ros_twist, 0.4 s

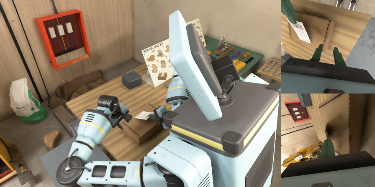R 397 -22 985, 84 3 -54, -54 -1 -84, 0. L 448 132 1001, 1 -35 -94, -3 94 -35, 36. Base. Camera -104 518 1760, 57 -52 -64, -69 -73 -1

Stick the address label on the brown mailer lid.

right_twist: {linear: {x: -0.010, y: 0.000, z: -0.083}, angular: {x: 0.00, y: -0.04, z: 0.00}}
right_gripper: {position: 0.000}
left_twist: {linear: {x: 0.000, y: 0.000, z: 0.000}, angular: {x: 0.00, y: 0.00, z: 0.00}}
left_gripper: {position: 0.036}
cmd_vel: {linear: {x: 0.000, y: 0.000}, angular: {z: 0.000}}
